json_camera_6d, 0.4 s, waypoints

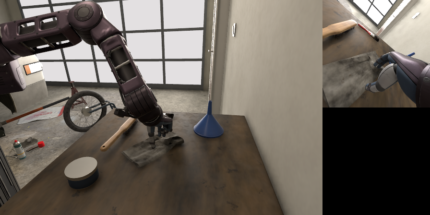R -11 103 601, 6 90 43, 40 -41 82, 53, tips 13 6 104, 20 70 105, 5 73 105, -8 34 56, -17 33 50. Camera 381, -4 -92 -40
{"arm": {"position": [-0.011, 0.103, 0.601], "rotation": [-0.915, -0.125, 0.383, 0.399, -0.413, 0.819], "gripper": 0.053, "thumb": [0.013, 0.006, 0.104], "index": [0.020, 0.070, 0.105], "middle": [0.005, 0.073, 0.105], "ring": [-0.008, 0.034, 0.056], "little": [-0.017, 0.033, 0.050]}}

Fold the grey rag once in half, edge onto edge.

{"arm": {"position": [0.006, 0.103, 0.602], "rotation": [-0.932, -0.104, 0.348, 0.358, -0.421, 0.833], "gripper": 0.018, "thumb": [0.013, 0.024, 0.105], "index": [0.020, 0.050, 0.105], "middle": [0.005, 0.053, 0.105], "ring": [-0.008, 0.034, 0.056], "little": [-0.018, 0.033, 0.050]}}
